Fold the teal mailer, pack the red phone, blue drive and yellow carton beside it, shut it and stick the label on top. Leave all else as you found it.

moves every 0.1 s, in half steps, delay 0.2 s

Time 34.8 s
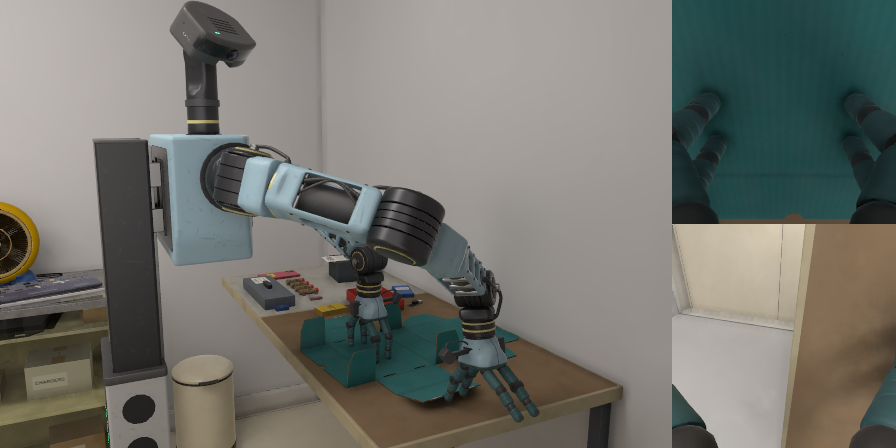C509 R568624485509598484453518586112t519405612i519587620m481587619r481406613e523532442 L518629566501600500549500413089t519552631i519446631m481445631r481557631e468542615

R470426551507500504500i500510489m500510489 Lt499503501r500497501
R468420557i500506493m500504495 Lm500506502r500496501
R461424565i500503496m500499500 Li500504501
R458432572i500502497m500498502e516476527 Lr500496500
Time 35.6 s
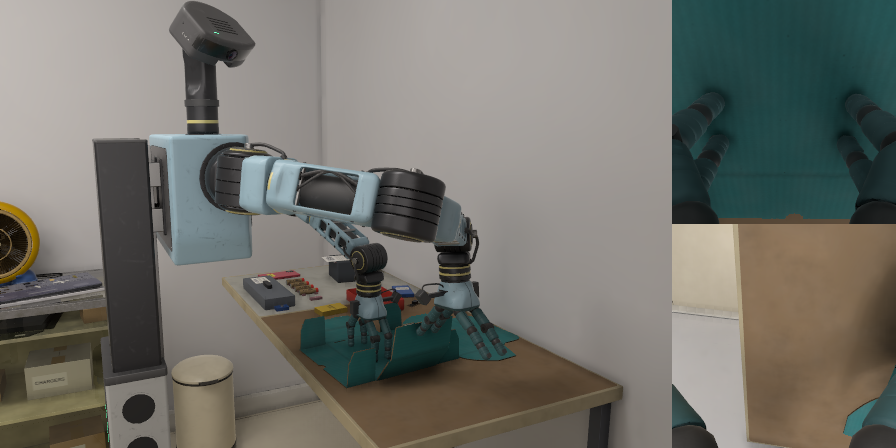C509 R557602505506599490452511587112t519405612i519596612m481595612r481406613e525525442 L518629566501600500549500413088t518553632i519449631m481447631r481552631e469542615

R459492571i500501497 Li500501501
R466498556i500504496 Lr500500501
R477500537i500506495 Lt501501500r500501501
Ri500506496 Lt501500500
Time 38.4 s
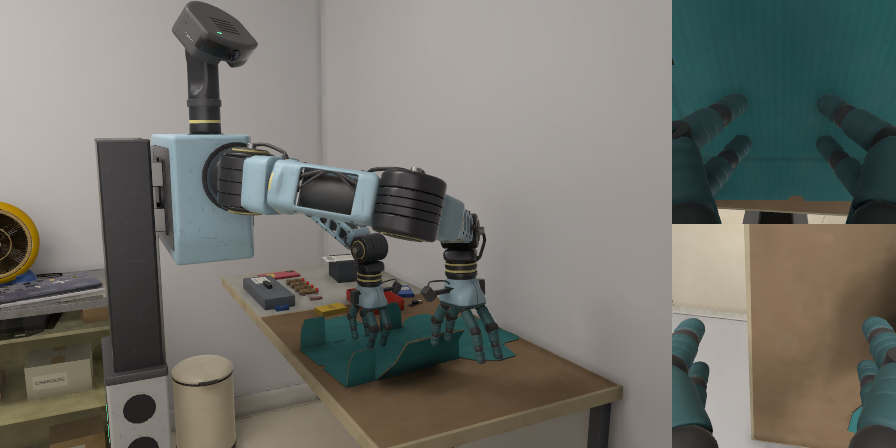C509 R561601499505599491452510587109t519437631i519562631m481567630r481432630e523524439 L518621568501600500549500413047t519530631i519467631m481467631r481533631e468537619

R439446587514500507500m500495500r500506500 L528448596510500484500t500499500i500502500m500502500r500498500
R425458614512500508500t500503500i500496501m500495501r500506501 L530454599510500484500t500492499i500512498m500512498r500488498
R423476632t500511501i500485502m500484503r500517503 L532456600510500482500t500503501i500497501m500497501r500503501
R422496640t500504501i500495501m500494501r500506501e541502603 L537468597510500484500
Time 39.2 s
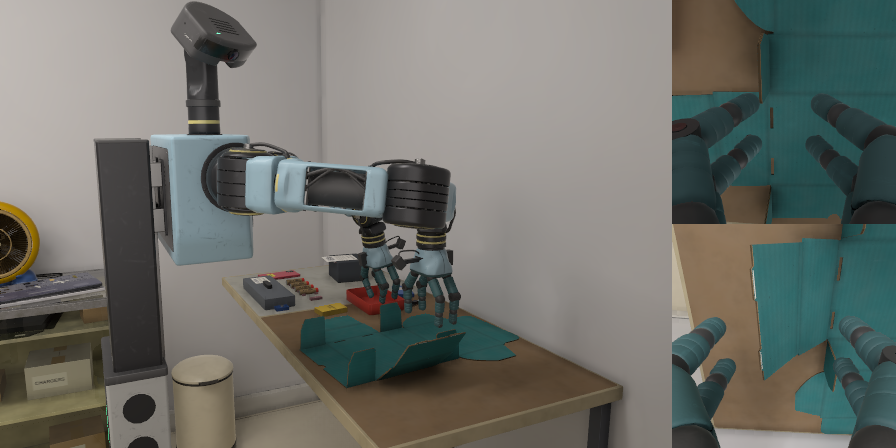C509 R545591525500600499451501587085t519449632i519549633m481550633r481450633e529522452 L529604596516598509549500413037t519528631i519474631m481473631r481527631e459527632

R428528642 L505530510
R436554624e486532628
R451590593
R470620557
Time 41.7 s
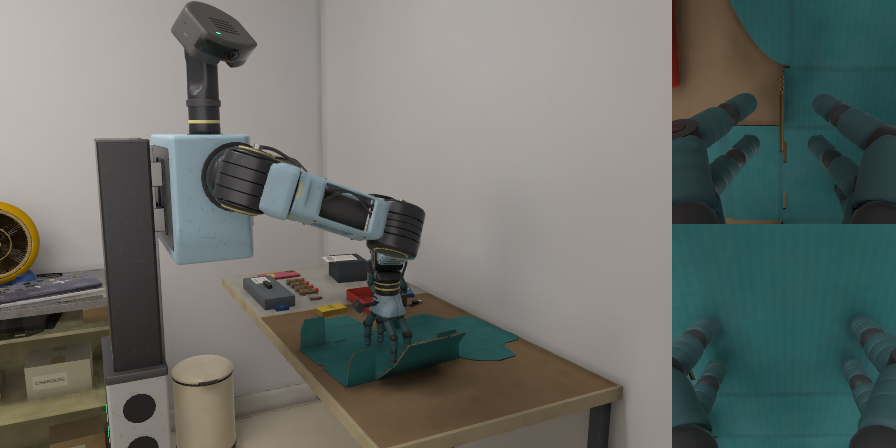C509 R528627562500600500451500587095t519445631i519555631m481556631r481445631e525542491 L534611603518598510549500413039t519528631i519473631m481472631r481528631e460530630

Ri500501500 L497530501
hold
hold
L502502501
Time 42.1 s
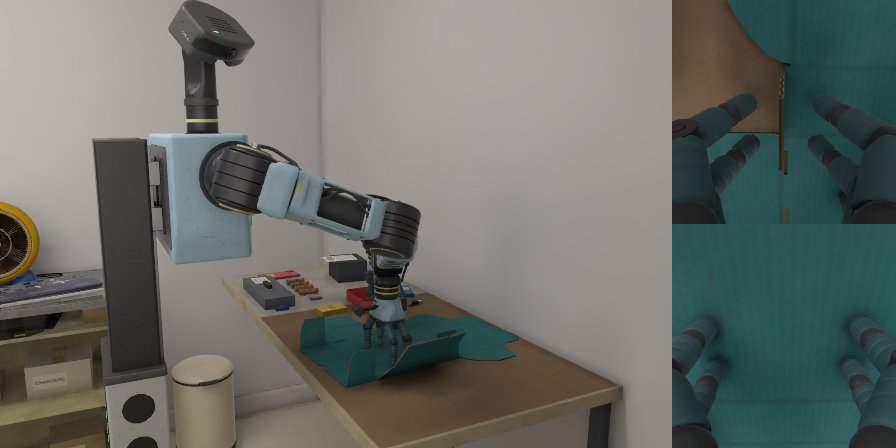C509 R528629562500600500451500587095t519444631i519555631m481555631r481444631e524543493 L533618603518598510549500413039t519528631i519473631m481472631r481528631e460534628

Rt500502501r500501501
Ri500502501
Rr500502501
hold
Rm500501500
Rt500503501i500503500 L502500501
hold
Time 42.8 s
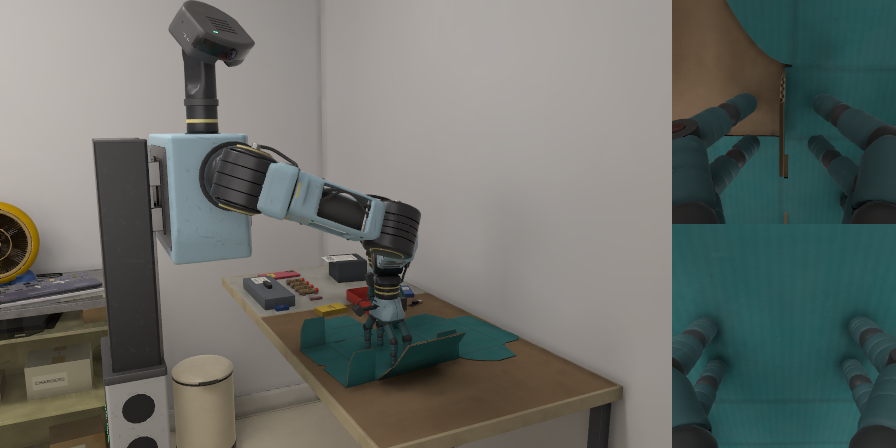C509 R528629562500600500451500587095t519444631i519555631m481555631r481444631e524543493 L534619603518598510549500413039t519528631i519473631m481472631r481528631e461534628

hold
Rt500503500
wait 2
Rm500501501r500502501
Lt500484500i500511501
Lt500480499i500519495
Ri500503499 Lt500480498i500519495
Lt500487498i500518493
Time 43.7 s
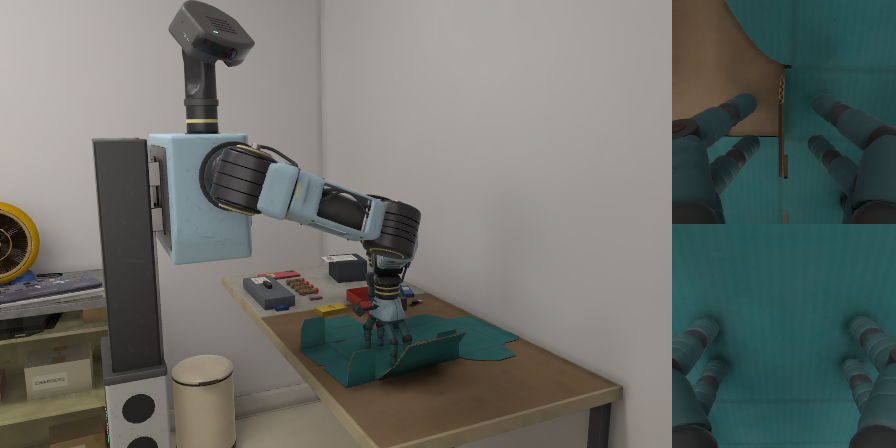C509 R528629562500600500451500587094t519445631i519555631m481556631r481444631e524543492 L534619603518598510549500413035t519526631i519474631m481472631r481528631e461534628

Li500517492
Lt500496499i500517491
Rt500502501m500500499 Lt500493498i500516491
Ri500501500 Lt500489496i500516490
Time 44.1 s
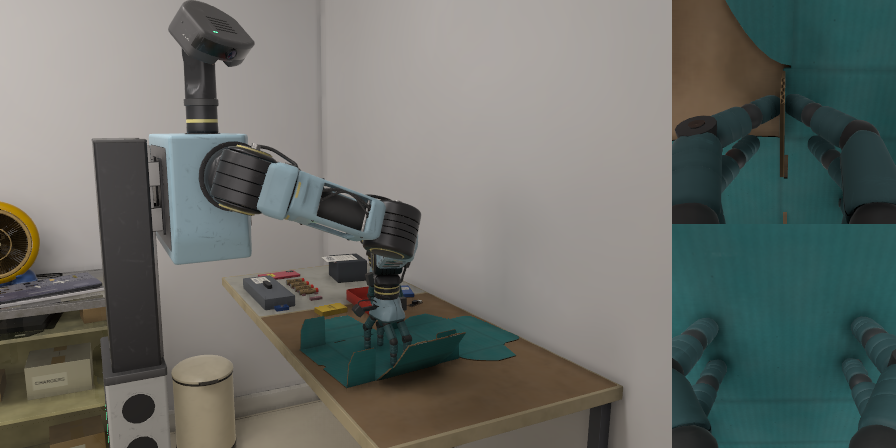C509 R528629562501600501451500587096t519444631i519557631m481556632r481444631e524543492 L534619603518598510549500413000t519507630i519492627m481472631r481528631e461534628

Rr500503500 Lt500486494i500516490
Ri500500501 Lt500483491
Lt500481489
Ri500499501
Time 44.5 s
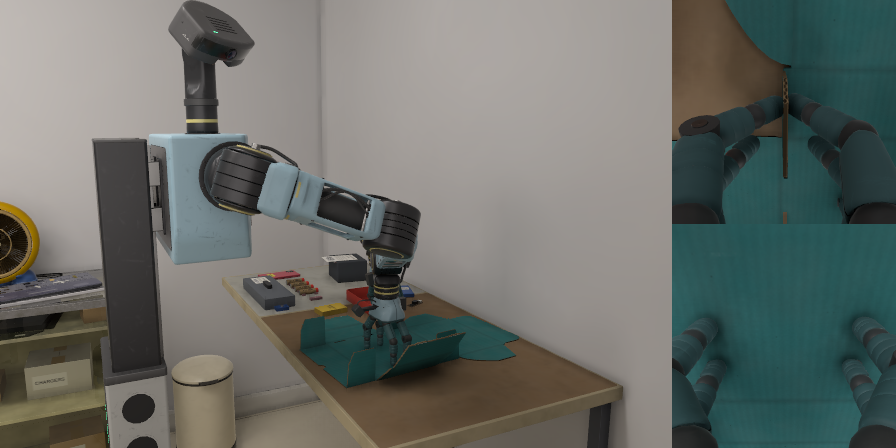C509 R528629562501600500451500587097t519444631i519557631m481556631r481444631e524543493 L534619603518598510549500413000t519507631i519494627m481472631r481528631e461534628

Rm500500501
Ri500498500 L499500502
Rr500503501
hold
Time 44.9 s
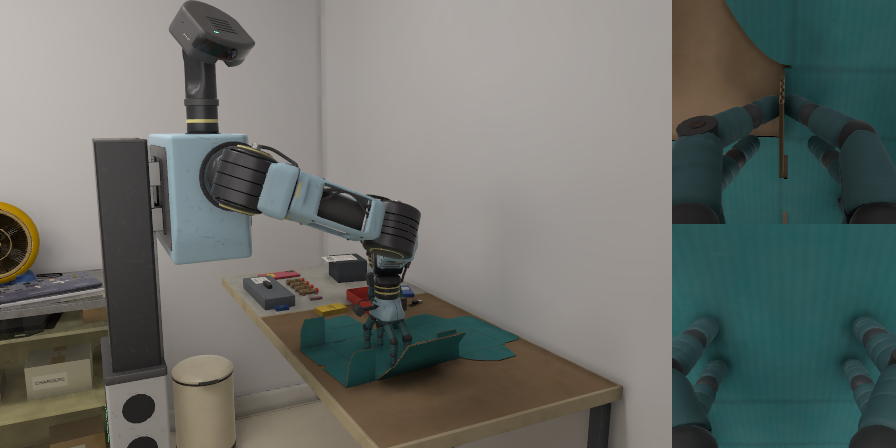C509 R528629562500600500451500587097t519444631i519558631m481556631r481444631e524543493 L534619603518598510549500413000t519505630i519492627m481472631r481528631e461534628

Ri500498501
Rt499503501i500497501 L499500502
Rm500500501
hold
Rm500499501
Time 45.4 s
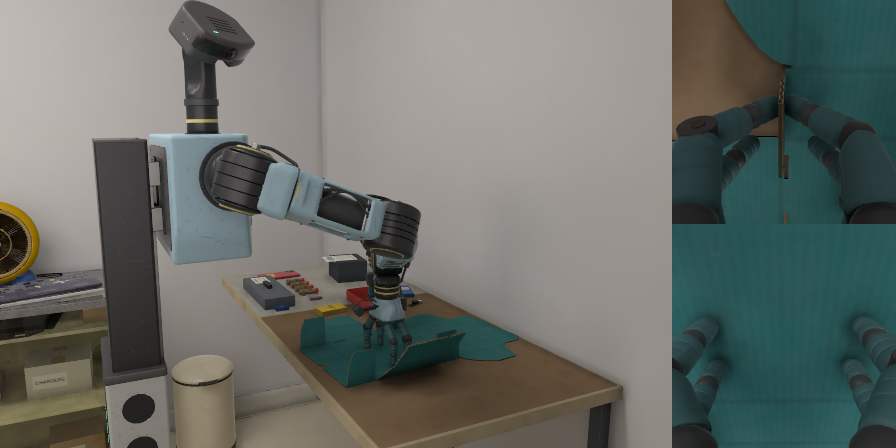C509 R528629562500600500451500587097t519444631i519557631m481556631r481444631e524543493 L534619604518598510549500413000t519505630i519492627m481472631r481528631e460534628

Ri500497501
Rr500503501
Ri500496500
Ri500496500 L496498499
L492494497
Ri500497501 L489490494
L486488493
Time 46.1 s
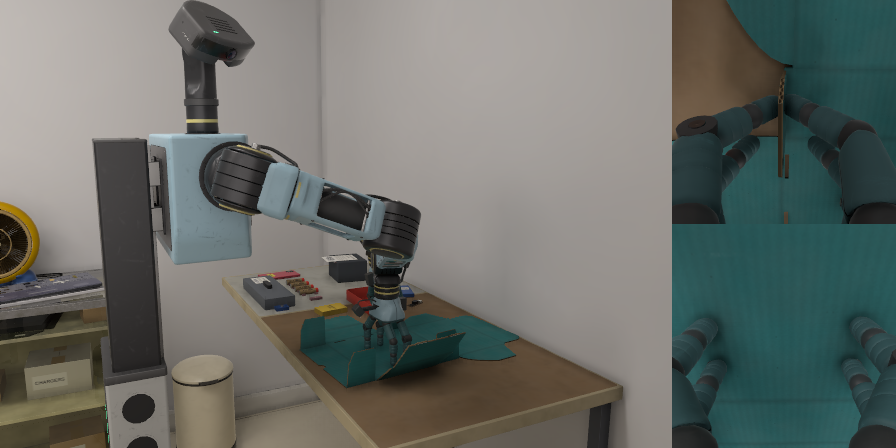C509 R528629562500600500451500587095t518444631i519555631m481556631r481444631e524543493 L533618604518598510549500413000t519505630i519492627m481472631r481528631e460534628

L480486489
Rt500504501 L477484486
L470484481
Ri500498501 L465484479
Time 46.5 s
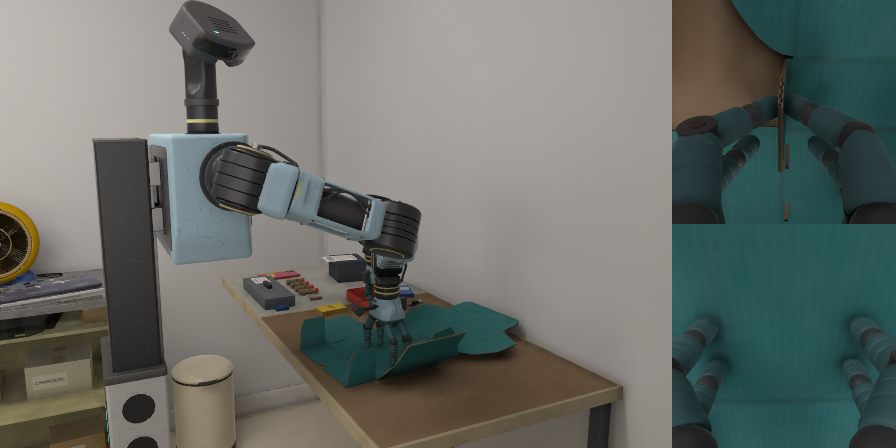C509 R528629562500600500451500587095t518444631i519555631m481556631r481444631e524543493 L531617602518598510549500413000t519505630i519492627m481472631r481528631e459533630

Rm500499500 L459488478e487484514
Rt500504502 L454492474
L452496473
L451502471
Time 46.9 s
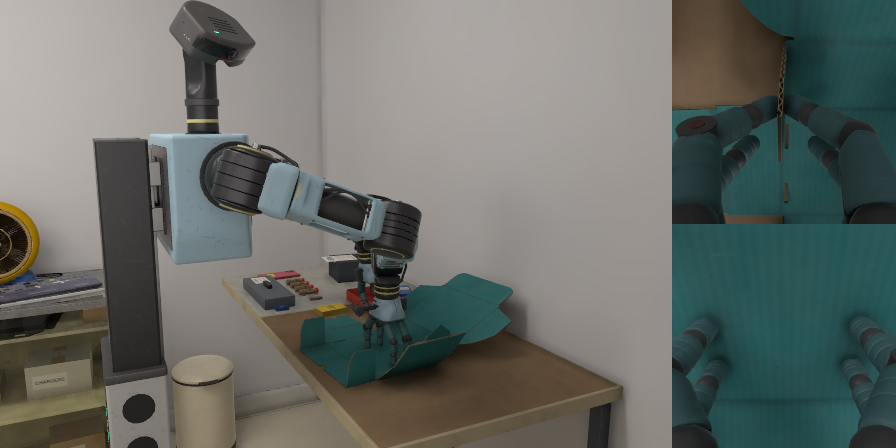C509 R528629562500600500451500587095t519444631i519555631m481556631r481444631e524543492 L526614599519598510549500413000t519505629i519491627m481472631r481528631e457531632

L452508473
Ri500499501 L454514474
Rt500503500i500494501m500494501r500506501 L458518475
Rt500507501i500487502m500487502r500513502 L460522476
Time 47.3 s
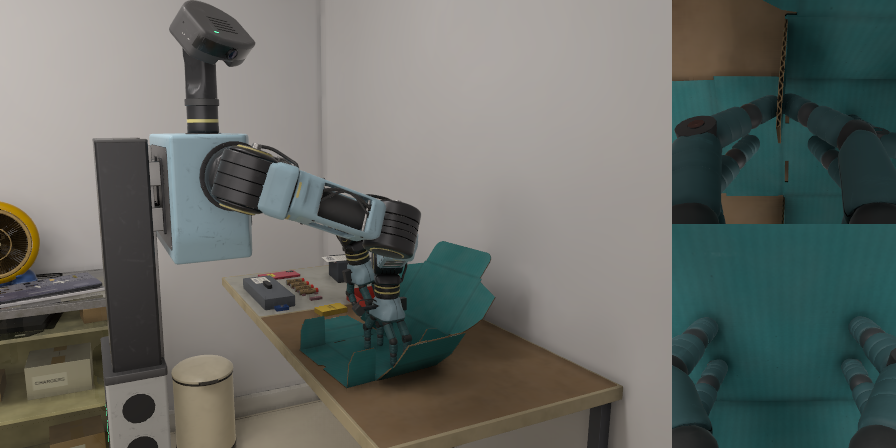C509 R528629562500600500451500587095t519444632i519555631m481556631r481445631e524543493 L518614595519598510549500413000t519504629i519491627m481472631r481528631e454530634

Rt500512502i500480502m500479502r500520502 L465524479
Rt500512502i500482502m500481502r500519502 L470524483
Rt500509501i500486501m500486501r500515501 L477524486
Rt500505500i500493501m500494501r500507501 L482524490
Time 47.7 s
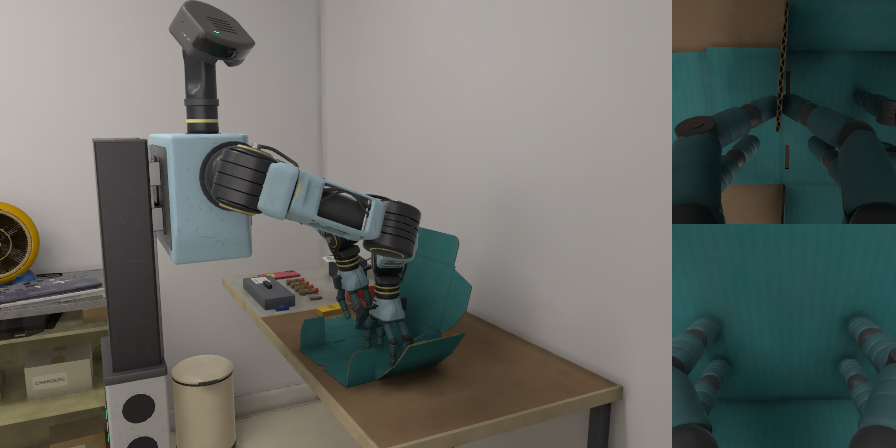C509 R528629563500600500451500587090t519446632i519552632m481551632r481448632e524543493 L512618592519598510549500413000t519504629i519490628m481472631r481528631e453532635

Rt500502500i500497501m500498501r500503501 L488522492
Rt500501500i500499500m500501500r500501500 L493520496
Rt500499500i500501500m500502500r500499500
Ri500502500m500503500r500498500
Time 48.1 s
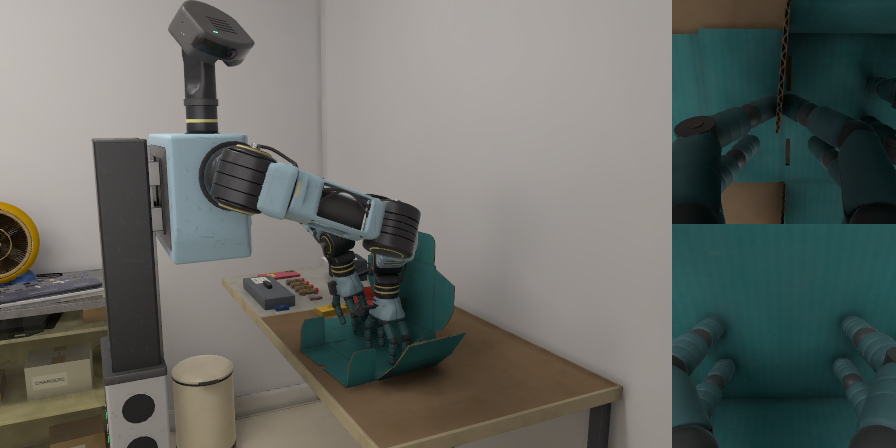C509 R528629563501600500451500587085t519449632i519550632m481548632r481451632e524543493 L510621591519598510549500413000t519503629i519490628m481472631r481528631e452534635

Rt500498500m500504500r500497500
Ri500503500r500496500
Rt500497500
Rm500505500
R496506488501500498500t500508500i500486500m500487500r500513500
R491480478502500494500t500522499i500465496m500467496r500533496 L500504500499500502500
R483442463506500489500t500536495i500446486m500447486r500552486 L499500502
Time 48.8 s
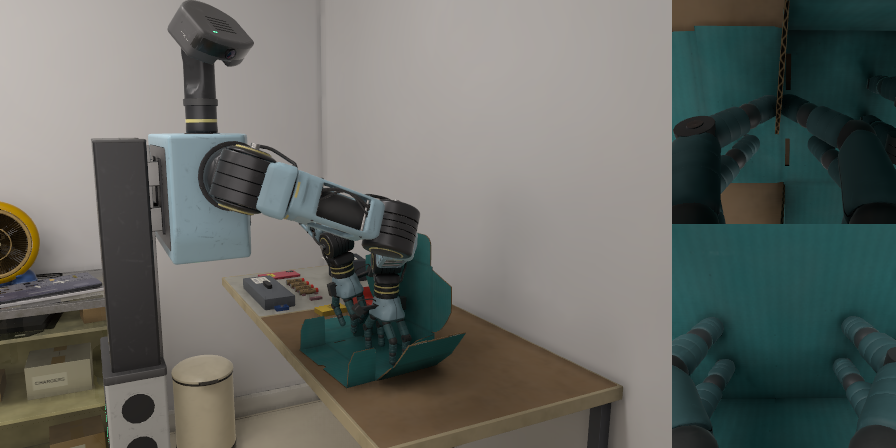C509 R528629563501600500451500587086t519448632i519550632m481549632r481451632e524543493 L510621590519598510549500413000t519503628i519490628m481472631r481528631e452534635

R478404452510500484500t500539490i500445478m500447478r500552478 L499498502500500500500t499502502
R471388437515500475500t500538484i500455472m500456472r500544473 L500498500t499503503
R465402423518500466500t500497503i500514508m500513507r500487507e528438406 Lt499503503
R471436435516500472500t500496504i500513510m500504505r500496505 L498500499t499498500
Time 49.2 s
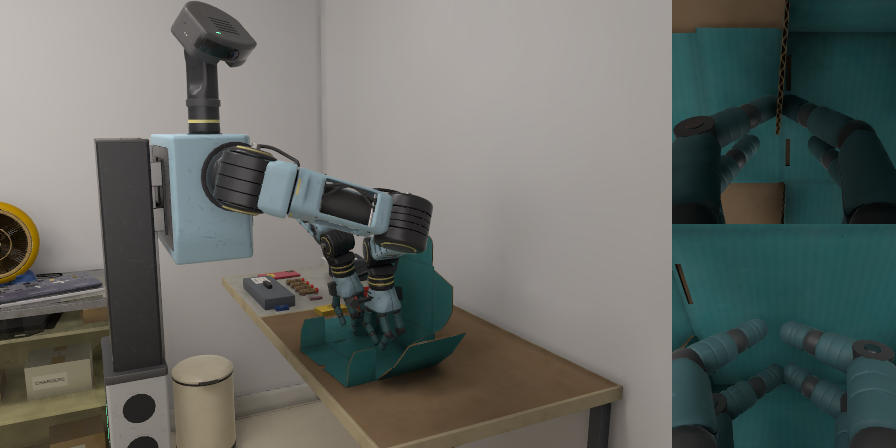C509 R526619557507600504451500587000t519486626i519499619m481505623r481495623e528539485 L510621591519598510548500413000t519505630i519491627m481472631r481528631e452534635

Rt500491505i500522512m500514507r500487507 Lt500491496
Rt500497502m500510504r500491504 L498500499t500484492
hold
Rt500500501 Lt501492496
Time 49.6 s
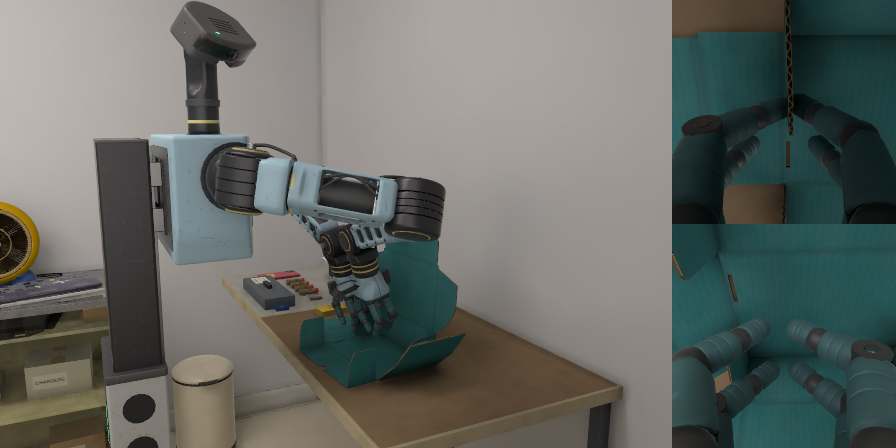C509 R522609548521597512451500587015t519482630i519512629m481513629r481487629e531531473 L510620591519598510549500413000t518510632i519497625m481472631r481528631e452534635

R498500499500500500500r500498501 L498500499t501488494
Lt502484491
Lt501479488
L498500499t501476486
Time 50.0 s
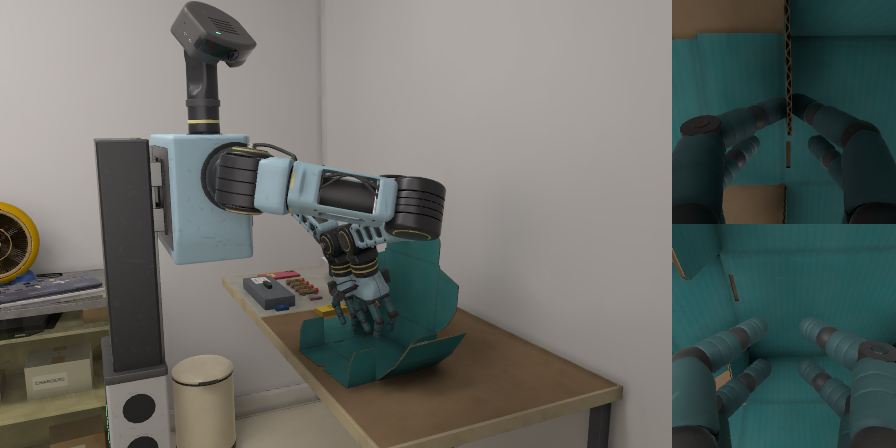C509 R522609548522597512451500587022t519481631i519519631m481519631r481482631e531531472 L510620591519598510548499413000t519509631i519496625m481472631r481528631e452534635

Lt500473483
hold
R499498497
R494494492501500496500
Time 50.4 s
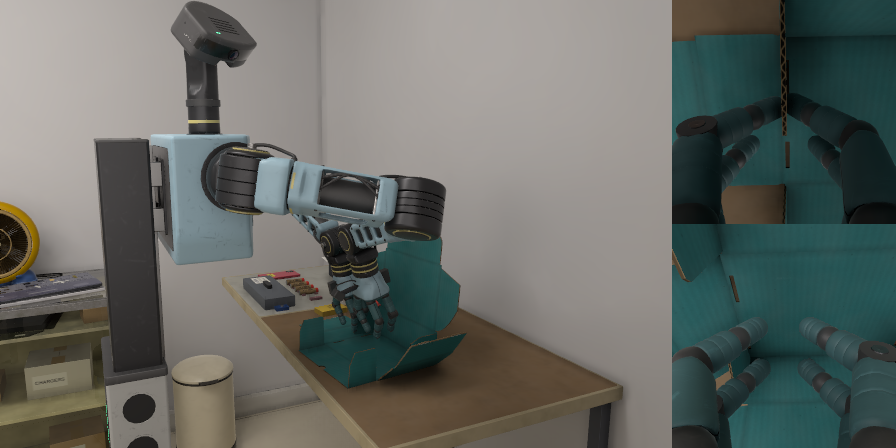C509 R522609548522597512451500587022t519481631i519519631m481519631r481481631e531531472 L510620591519598510548500412000t519506630i519493626m481472631r481528631e452534635

R489490482504500493500 L498502499
R479488451512498477500
R466488419522498461500
R457490397530500449500
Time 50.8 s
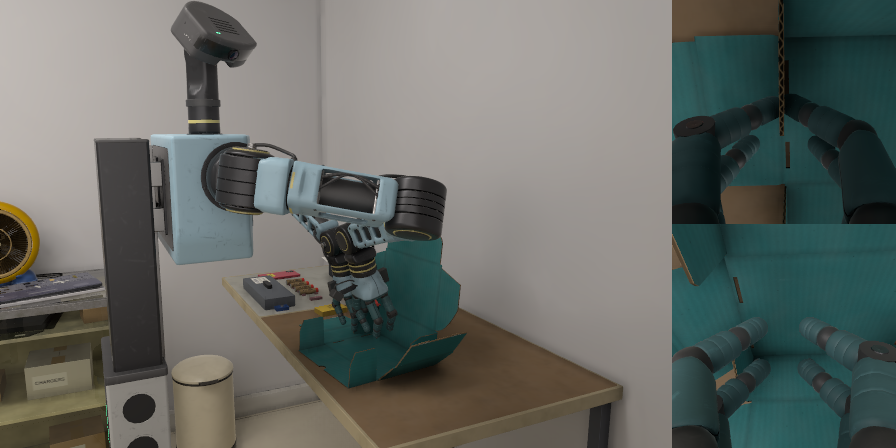C509 R522608547524596513451500587022t519481631i519519631m481519631r481481631e531530471 L510620591519598510548500412000t519505629i519492626m481472631r481528631e452534635

R451496395534500444500
R447510408537500441500
R446528429537500441500e464594469
R455552453533500448500e453612482
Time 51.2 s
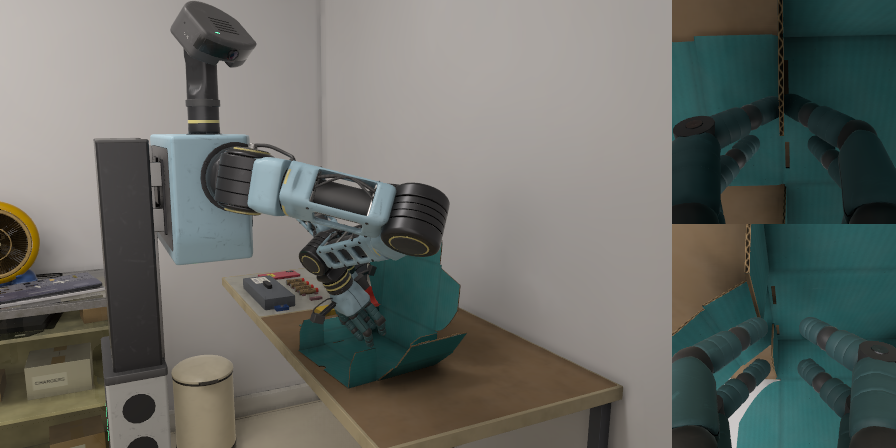C509 R516607531549583527450501587022t519481631i519519631m481519631r481481631e529533459 L510620590519598510548500412000t519505629i519492626m481472631r481528631e452534635

R469572473528500457500e444614485
R487578489519500469500e446592486
R501570498512500479500e456566487
R506548502e472538490
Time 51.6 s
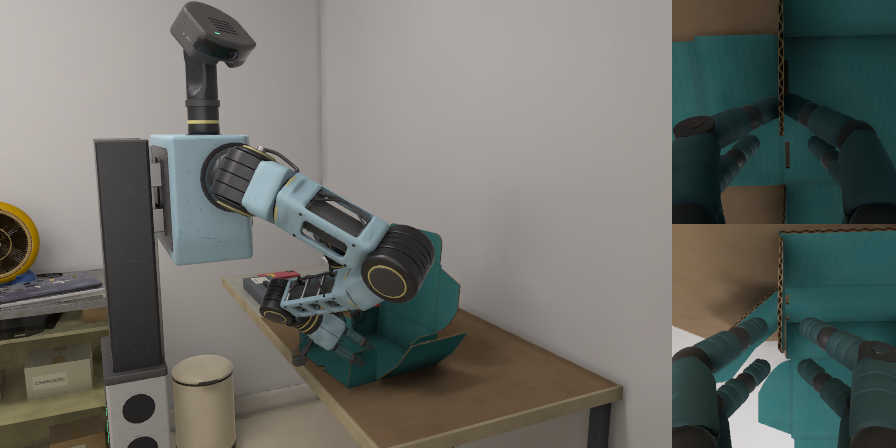C509 R510615524570559540451500587022t519481631i519519631m481519631r481481631e523549454 L510620591519598510548500413000t519505629i519492626m481472631r481528631e452534635

hold
hold
hold
hold
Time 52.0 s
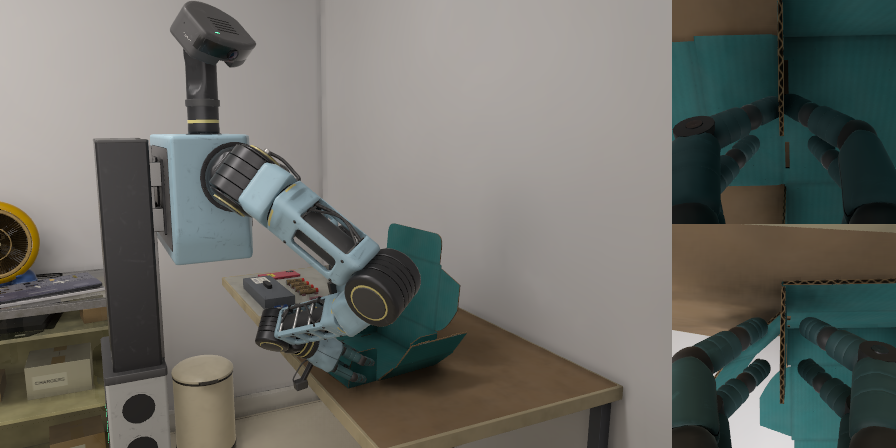C509 R511622524574553542451500587022t519481631i519519631m481519631r481481631e517557453 L510620590519598510548500413000t519505629i519492626m481472631r481528631e452534635

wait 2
Rt500505500i500495500m500496500r500505500
hold
Rt500505500i500495500m500496500r500505500
Rt500505500i500495500m500496500r500505500
Rt500505500i500495500m500496500r500505500
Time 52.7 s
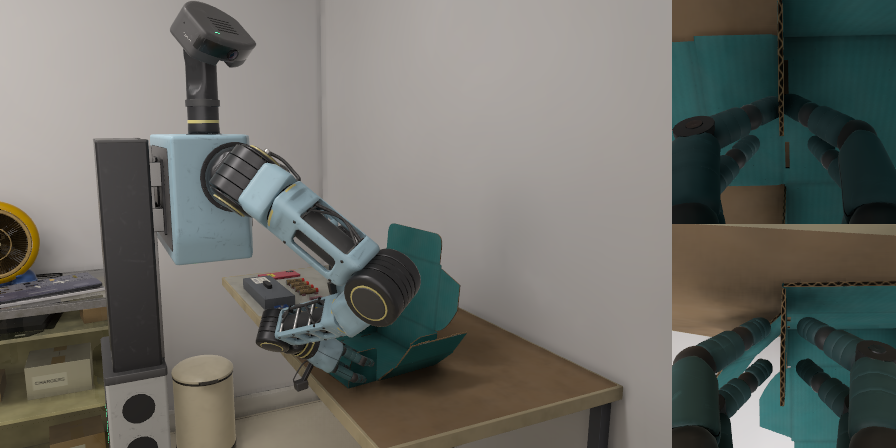C509 R511622524574553542451500587016t519484631i519516631m481517631r481484631e517557453 L510620590519598510548500413000t519505629i519492626m481472631r481528631e452534635

Rt500505500i500495500m500496500r500505500
Rt500506500i500495500m500496500r500505500
Rt500506500i500495500m500496500r500505500
Ri500495500m500496500r500505500
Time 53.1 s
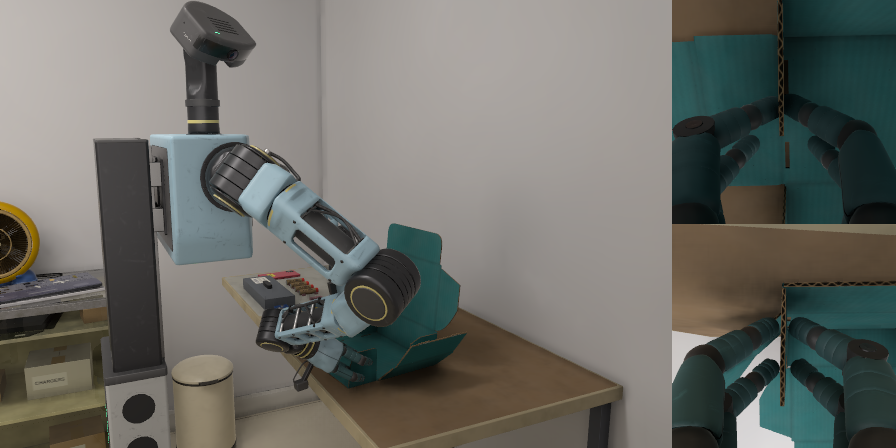C509 R511622524574553542451500587005t519490631i519511631m481512631r481489631e517557453 L510620590519598510548500413000t519505629i519492626m481472631r481528631e452534635

Rt500500499i500500499m500496501r500504500
Rt500504498i500495498m500497499r500503498
Rt500508496i500490495m500492496r500508495
Rt500511495i500484493m500487493r500514493
Rt500511495i500484492m500486493r500514493
